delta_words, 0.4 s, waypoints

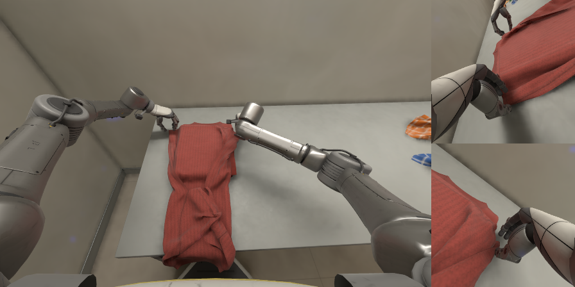R 122 598 602, 0 100 0, -1 0 100, 29, tips 15 28 134, 24 73 136, 6 74 135, -11 75 131. L -249 602 632, 0 100 0, -95 0 -32, 30, tips 15 -28 134, 25 -73 136, 6 -74 135, -11 -74 132. Base. Head 0 49. Camera 1445, 0 75 66, 100 0 0

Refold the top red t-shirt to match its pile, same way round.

R down 21 near 4t500500500i500500500m500500500r500499500 L right 3 down 21 away 5 open 1t500500500i500500500m500500500r500500500 B500500500 E500500
